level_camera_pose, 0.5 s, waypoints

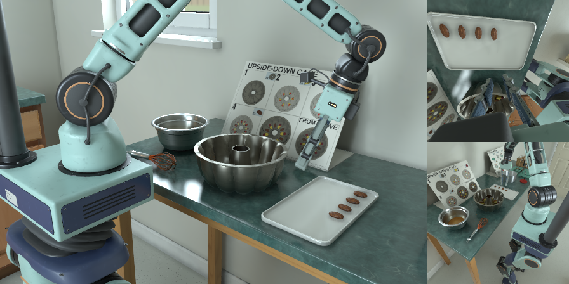R 215 343 852, -32 94 13, -39 0 -92, 28. Base. Camera 473, 0 34 94, 100 0 0
R554586463468594513461500408028 B500500500

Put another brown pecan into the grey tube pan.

R571599450471594518446500416028
